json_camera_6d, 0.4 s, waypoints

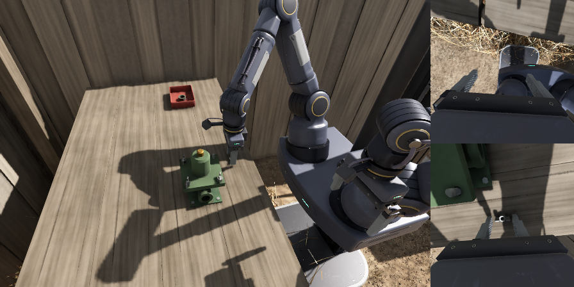R 58 44 884, 0 75 66, -16 -65 74, 44. L 306 138 552, 0 75 66, -29 -64 72, 110. Base. Camera 641, 0 -75 -66
{"right": {"position": [0.058, 0.044, 0.884], "rotation": [-0.988, 0.102, -0.118, -0.156, -0.654, 0.740], "gripper": 0.044}, "left": {"position": [0.306, 0.138, 0.552], "rotation": [-0.958, 0.188, -0.216, -0.287, -0.635, 0.717], "gripper": 0.110}, "base": [0.000, 0.000, 0.000]}

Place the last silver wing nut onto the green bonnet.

{"right": {"position": [0.059, 0.048, 0.887], "rotation": [-0.988, 0.101, -0.119, -0.156, -0.653, 0.741], "gripper": 0.018}, "left": {"position": [0.306, 0.138, 0.552], "rotation": [-0.958, 0.188, -0.216, -0.287, -0.636, 0.716], "gripper": 0.110}, "base": [0.000, 0.000, 0.000]}
